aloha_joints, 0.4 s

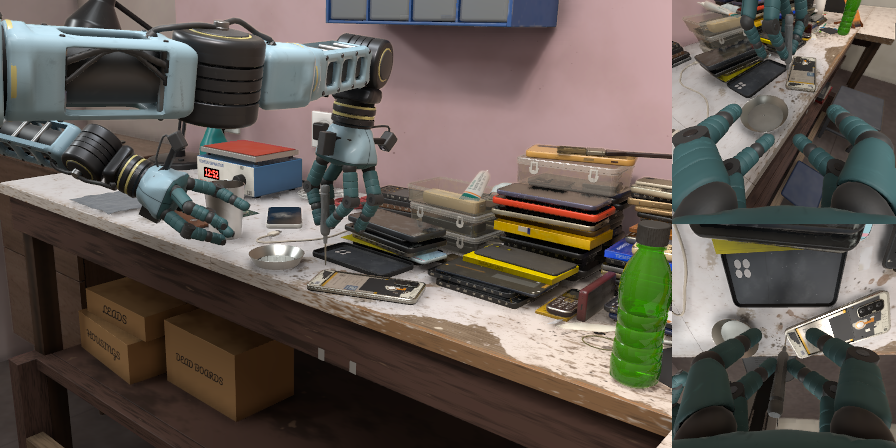R joints 85 16 -80 36 -93 96 -68, 613 -190 794, -12 9 -99, -3 -100 -8, 44, tips 19 -30 131, 19 30 131, -19 9 129, -19 -14 131. L joints 61 37 -86 108 -154 25 -48, 514 -62 777, 52 -74 -42, -82 -57 0, 87, tips 19 52 131, 19 -51 131, -19 -18 131, -19 18 131. Torso joints 540. Camera -100 -897 1070, 68 68 -27, 71 -71 1
[1.061, 0.649, -1.500, 1.887, -2.690, 0.436, -0.836, 0.77, 0.019, 0.052, 0.131, 0.019, -0.051, 0.131, -0.019, -0.018, 0.131, -0.019, 0.018, 0.131, 1.489, 0.282, -1.398, 0.633, -1.617, 1.676, -1.195, 0.39, 0.019, -0.030, 0.131, 0.019, 0.030, 0.131, -0.019, 0.009, 0.129, -0.019, -0.014, 0.131, 0.540]

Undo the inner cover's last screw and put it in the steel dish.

[1.061, 0.649, -1.500, 1.887, -2.691, 0.436, -0.836, 0.77, 0.019, 0.051, 0.131, 0.019, -0.051, 0.131, -0.019, -0.018, 0.130, -0.019, 0.018, 0.130, 1.422, 0.572, -1.349, 1.104, -1.631, 1.540, 0.054, 0.39, 0.019, -0.030, 0.131, 0.019, 0.030, 0.131, -0.019, -0.005, 0.122, -0.019, 0.004, 0.123, 0.540]
